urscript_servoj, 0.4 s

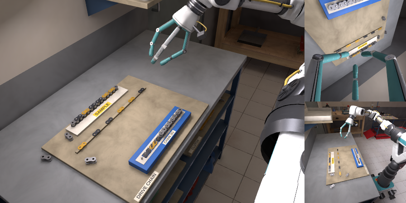R joints 33 96 -6 129 108 -67 -2, 527 -344 218, 46 37 -81, 61 53 59, 41, tips 0 -27 199, 23 13 199, -23 13 199. Torso joints 271. Base. Camera 104 314 694, 43 -63 -65, -84 -54 -3
servoj([0.5824, 1.6786, -0.1074, 2.2431, 1.8818, -1.1661, -0.0370])
rq_move(195)
set_thumb([0.000, -0.027, 0.199])
set_index([0.023, 0.013, 0.199])
set_middle([-0.023, 0.013, 0.199])
set_torso([0.271])
set_base([0.000, 0.000, 0.0000])

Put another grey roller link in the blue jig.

servoj([0.9165, 1.3642, -0.4107, 2.1646, 1.8483, -1.3214, -0.0567])
set_thumb([0.000, -0.028, 0.199])
set_middle([-0.024, 0.014, 0.199])
